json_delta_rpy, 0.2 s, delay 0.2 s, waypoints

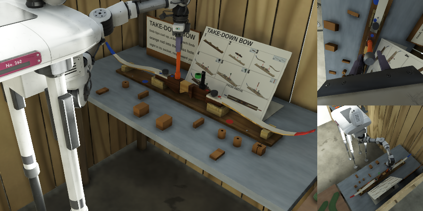R 862 56 1051, 0 -1 -100, 86 52 -1, 40. Base. Camera -316 -922 1682, 62 58 -53, 69 -73 1

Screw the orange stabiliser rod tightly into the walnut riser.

{"arm": {"position": {"x": 0.0, "y": -0.6, "z": 0.5}, "rotation": {"roll": -0.1, "pitch": 0.0, "yaw": 22.8}}, "base": {"forward": -0.3, "left": -0.1, "turn_left": 0.0}}
